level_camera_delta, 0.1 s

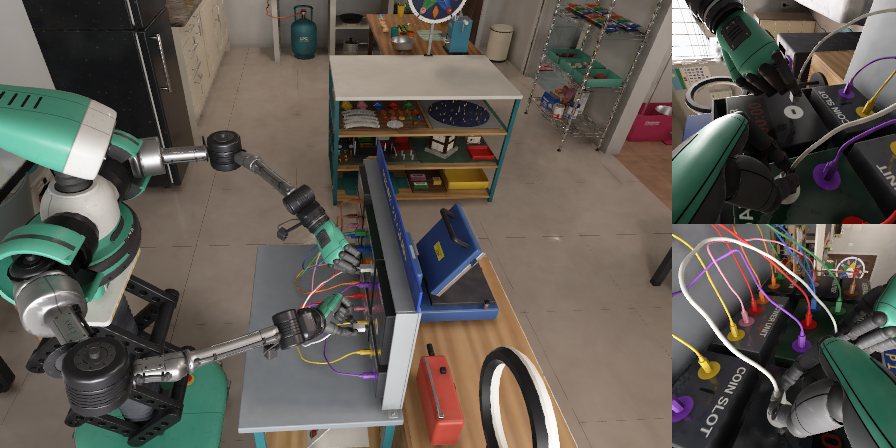R 54 848 678, 77 63 6, -7 0 100, 4, tips 15 35 125, 15 62 125, 6 45 63, -10 43 56, -22 42 51. L 65 793 816, 76 65 4, -5 0 100, 0, tips 17 -38 123, 17 -52 126, 6 -44 70, -10 -40 62, -21 -39 56. Base. Camera 1840, 1 62 78, 100 -2 0

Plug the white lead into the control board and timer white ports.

R502502500500500500496t501513496i502487496m500500500r500500500l501499501 L513500506500499499500t502478491i504525487m500500497r500500497l500499499 B500500500
